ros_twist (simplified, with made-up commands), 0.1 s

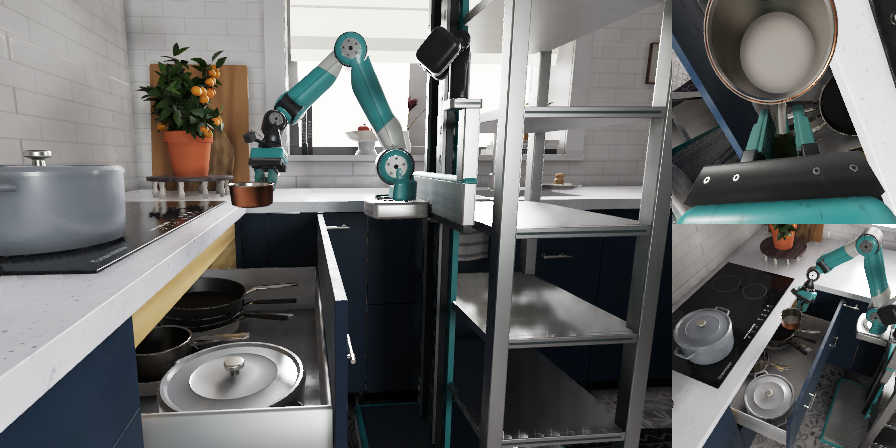R 617 -21 994, 13 42 -90, 96 -29 0, 24. Camera 503 1078 1066, -7 -98 -16, -100 8 0

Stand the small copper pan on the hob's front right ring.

twist: {linear: {x: 0.215, y: -0.125, z: 0.025}, angular: {x: 0.02, y: 0.07, z: -0.64}}
gripper: {position: 0.000}
